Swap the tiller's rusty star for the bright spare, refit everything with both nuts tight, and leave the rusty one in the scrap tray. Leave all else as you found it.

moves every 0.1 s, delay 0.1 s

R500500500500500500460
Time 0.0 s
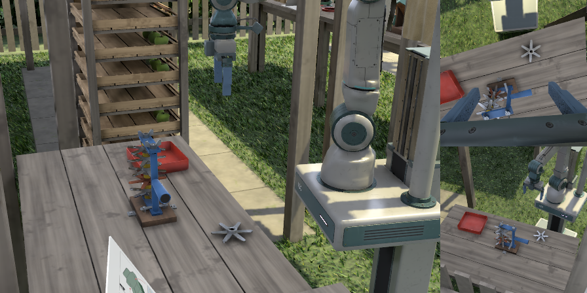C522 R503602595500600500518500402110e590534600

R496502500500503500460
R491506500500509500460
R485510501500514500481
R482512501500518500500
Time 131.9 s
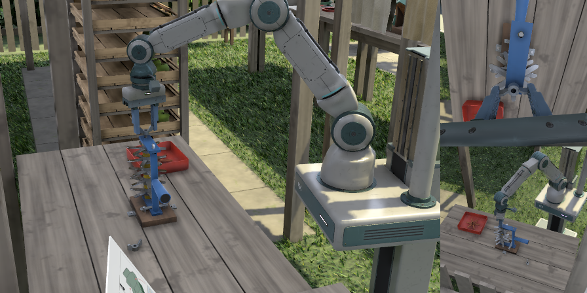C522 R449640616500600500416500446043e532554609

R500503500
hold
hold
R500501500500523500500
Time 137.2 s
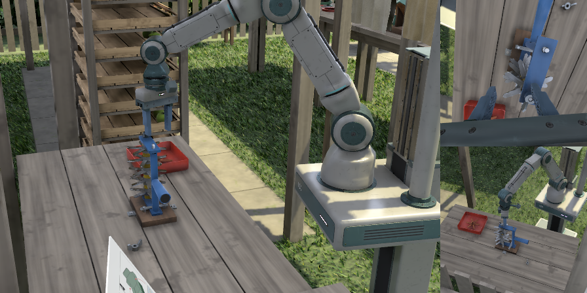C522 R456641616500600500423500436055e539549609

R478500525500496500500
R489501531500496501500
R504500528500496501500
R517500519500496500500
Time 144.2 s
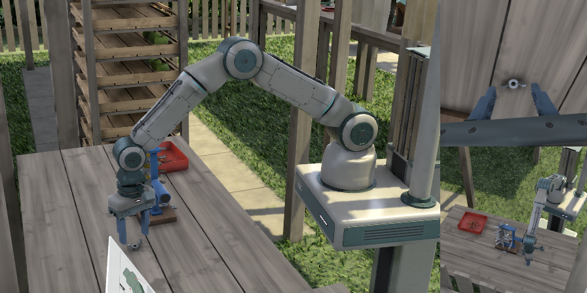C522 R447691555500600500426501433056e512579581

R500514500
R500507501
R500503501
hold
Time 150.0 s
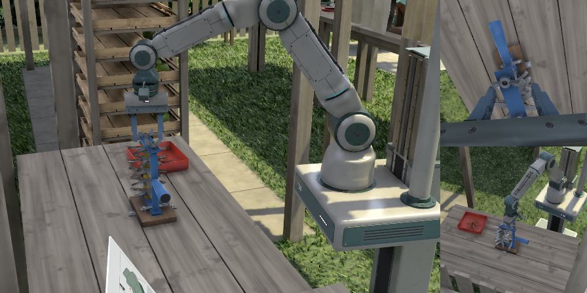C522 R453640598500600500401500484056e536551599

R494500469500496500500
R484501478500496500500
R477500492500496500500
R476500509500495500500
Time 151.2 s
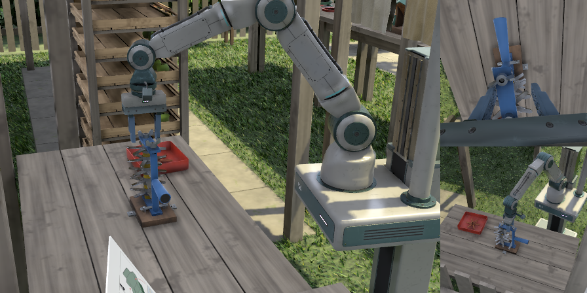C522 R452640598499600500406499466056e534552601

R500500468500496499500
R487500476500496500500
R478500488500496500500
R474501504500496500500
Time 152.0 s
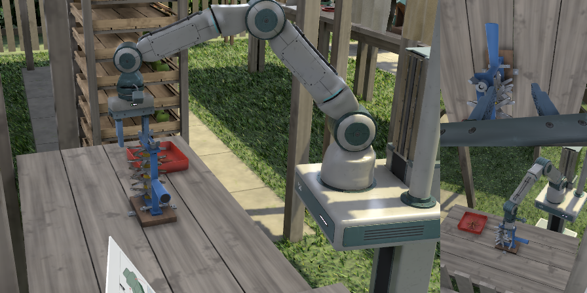C522 R444640594500600500411500455056e528557599

R523499512500496500500
R528499497500495500500
R526500483501495500500
R517500471501495499500
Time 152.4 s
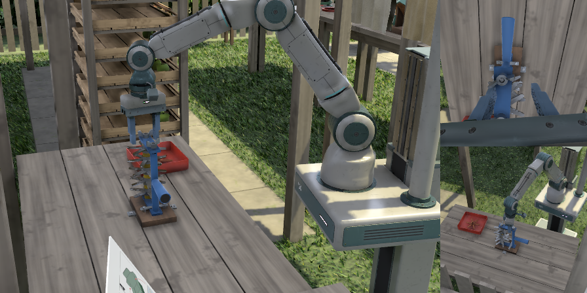C522 R452640597499600500414499450055e534552602

R506500467500496499500
R491500474500496499500
R481501485500496500500
R474501499500496500500
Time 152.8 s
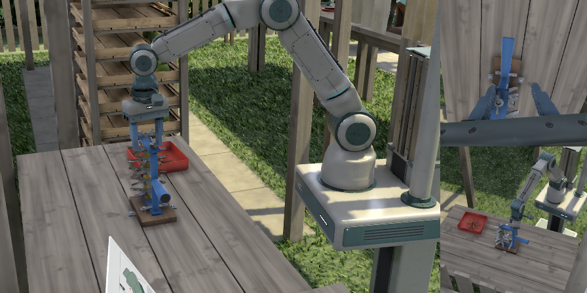C522 R453640586500600501417501444057e535551598

R474500512500496500500
R482500525500495500500
R493500530499495501500
R508500525499496501500
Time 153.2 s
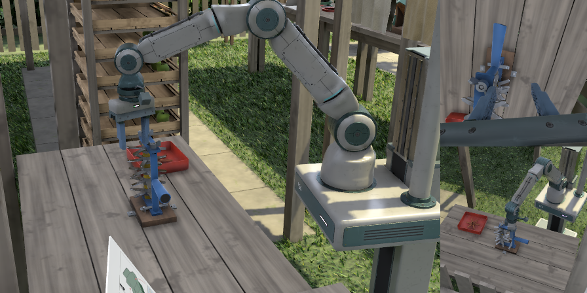C522 R444641592501600501421501439056e528557599

R520500515500496500500
R527500501501495500500
R529500489501495500500
R522500476500496500500
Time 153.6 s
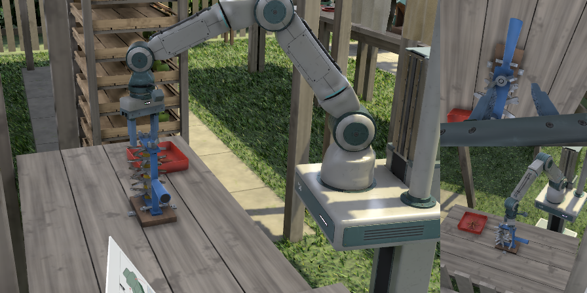C522 R452641596500600500424500434056e533553602

R512500470500496499500
R496500472500496499500
R483500481500496500500
R475500494500496500500e480515502
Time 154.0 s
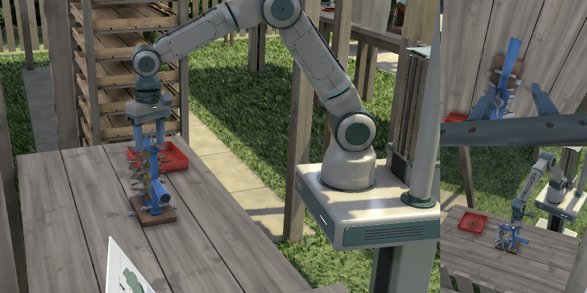C522 R455641586500600500428501430057e536551599

R472501507500495500500
R478501522500495500500
R488500528499496501500
R502500525500496501500
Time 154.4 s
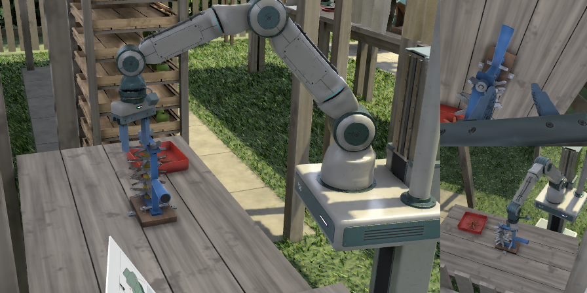C522 R445641589501600500433501426056e529556600

R512500517500496500500
R515500508
R514500503500498500500
R511500501
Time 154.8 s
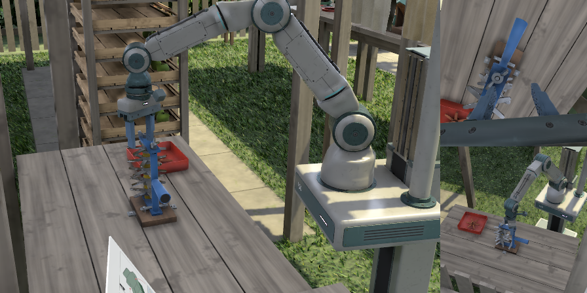C522 R449641595500600500436500423056e531554604

R510500502500498500500
R509500506500491500500
R509500508500484500500
R510503503500480500500
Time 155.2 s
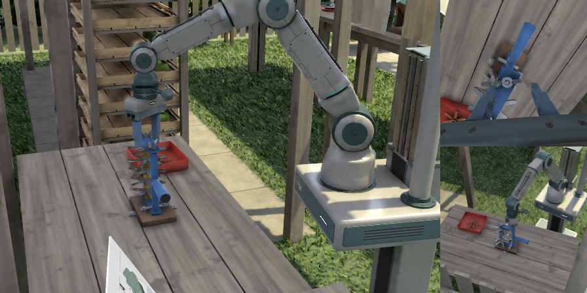C522 R453641597500600500443500418056e535552604

R511506497500480499500
R508505495501487499500
R503501498501494500500
R500500500500499500500
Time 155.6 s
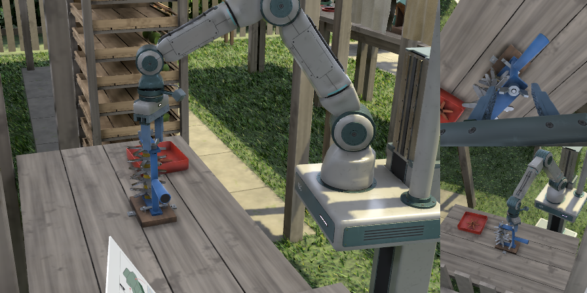C522 R456643596500600500462500408056e537550606

hold
hold
R500500500500500500477
hold
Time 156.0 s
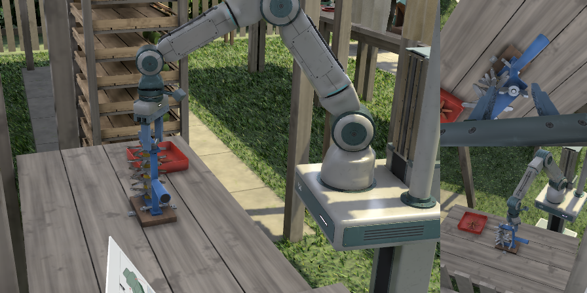C522 R456643596500600500463500407055e537550606

hold
hold
R500500500500510500500
R500500500500526500500
R500500500500538500500
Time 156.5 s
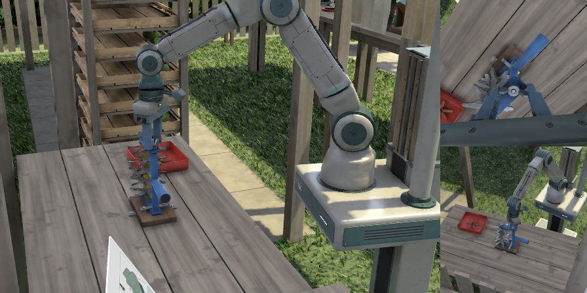C522 R456643596500600500459500409042e537550605

R500500500500540501500
R500500500500536501500
R500500500500529500500
R500500500500520500500
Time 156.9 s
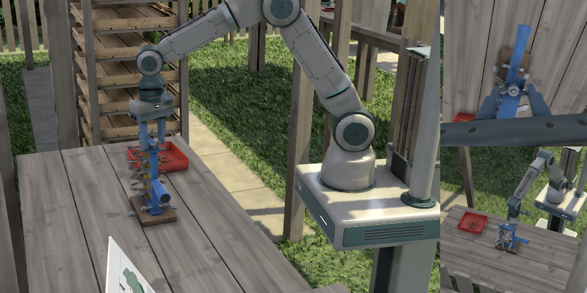C522 R456643596500600500420500441042e537550602

R500500500500511500500
hold
hold
R500499500500501500514
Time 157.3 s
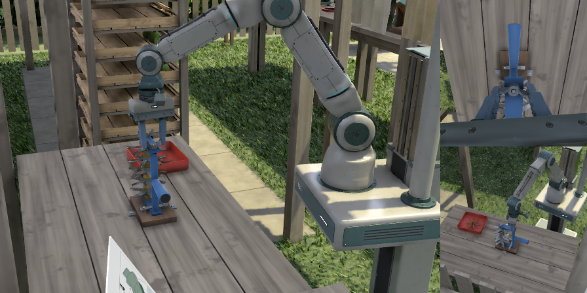C522 R456643596500600500411500455043e537550601

hold
R500500500
hold
R500499500
R500492500
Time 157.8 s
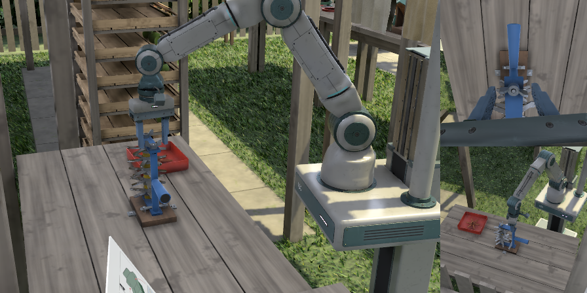C522 R456643596500600500410500456057e537550601

R500483501
R498473506500498500500
R495467514500496500500
R489472528500494500500
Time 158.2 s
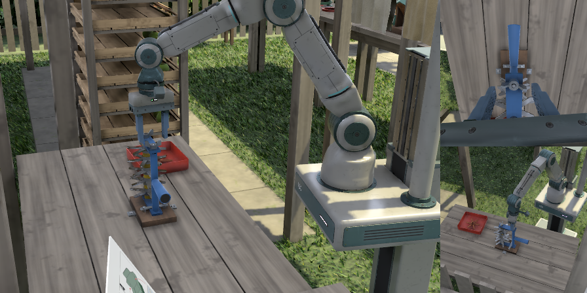C522 R456638596500600500410500456057e539549601

R485484538500494500500
R484503541500494500500
R486517535500494500500
R492529521500495500500
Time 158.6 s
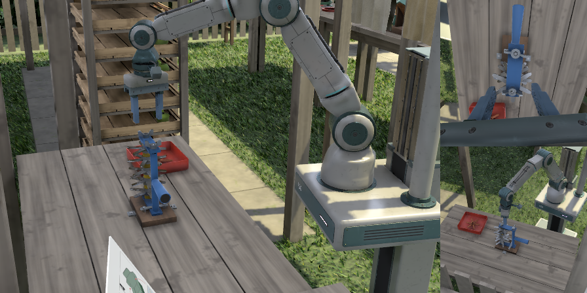C522 R451630610500600500414500448057e537551606

R496532510500496500500
R499526502
R500515500
R500506500
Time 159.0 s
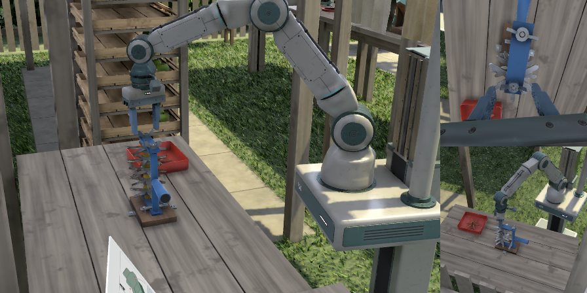C522 R449641616500600500417500444057e532554609

hold
hold
R500500500500500500477
hold
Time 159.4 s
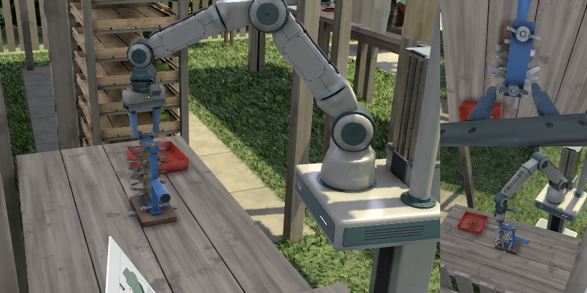C522 R449643616500600500417500444057e531555609

hold
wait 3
R500500500500504500500e500500503
R500500500500507500500
R500500500500510500500
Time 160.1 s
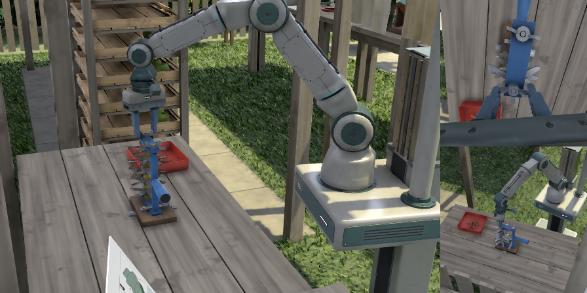C522 R449643616500600500417500444043e531555609

R500500500500510500500
R500500500500508500500
R500500500500506500500
R500500500500505500500
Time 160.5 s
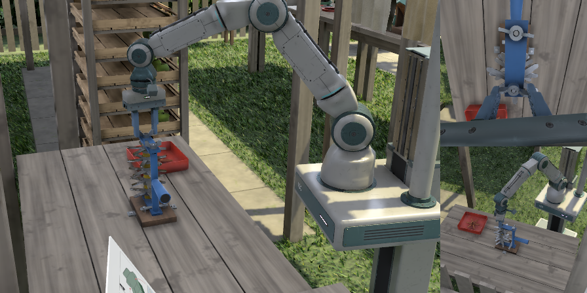C522 R449643616500600500412500453043e531555609

hold
hold
R500500500500502500513
hold
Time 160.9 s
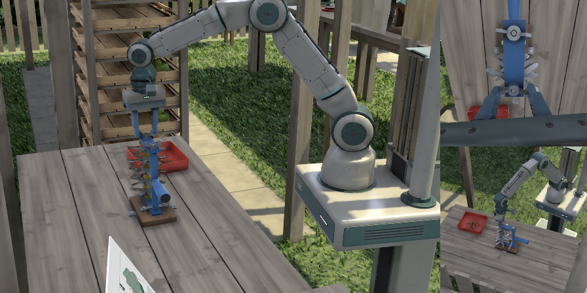C522 R449643616500600500410500456043e531555609

hold
hold
R500498500500500500500
R500491500
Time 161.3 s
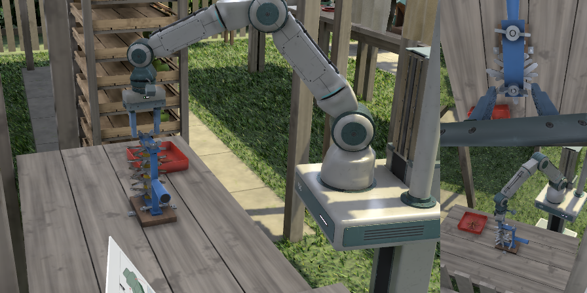C522 R449643616500600500410500457056e531555609

R501482500
R508468499
R516457498
R524451498
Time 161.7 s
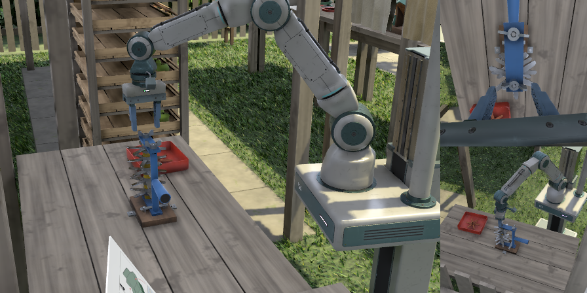C522 R450636616500600500410500457056e534553608

R527454498
R522464498
R515476498
R508489499
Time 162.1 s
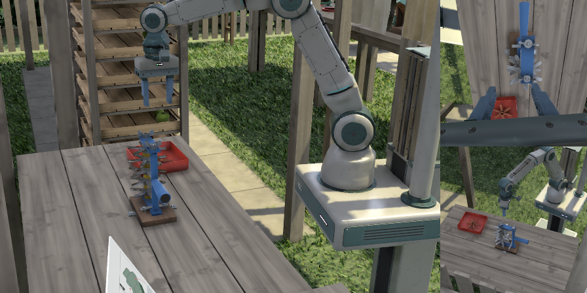C522 R459618615500600500410500457056e546545607

hold
hold
hold
hold
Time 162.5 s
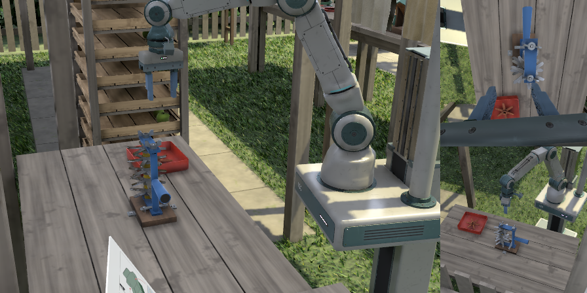C522 R461615615500600500410500457056e548544606

hold
hold
hold
hold
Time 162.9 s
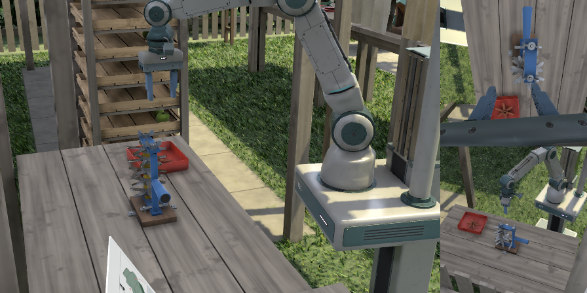C522 R461615615500600500410500457056e548544606

hold
hold
hold
hold
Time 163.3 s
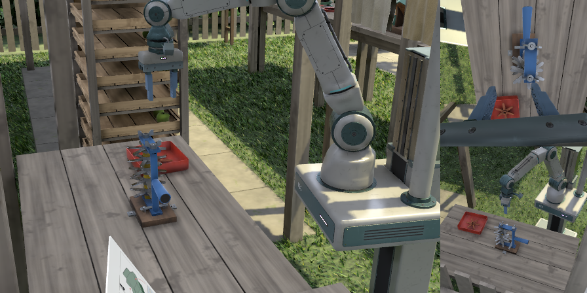C522 R461615615500600500410500457056e548544606

done
